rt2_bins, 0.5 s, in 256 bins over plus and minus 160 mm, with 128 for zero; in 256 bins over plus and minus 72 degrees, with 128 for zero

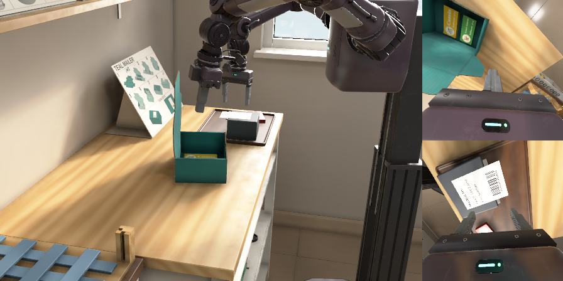R 403 -363 982, 0 1 -100, 91 -40 0, 80. L 524 190 1123, 17 0 -98, -32 94 -6, 0. Base. Camera 482 1500 1534, 1 -93 -36, -100 -1 2

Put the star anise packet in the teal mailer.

0 78 57 125 127 128 164 70 128 128 128 128 128 128 255 128 128 128
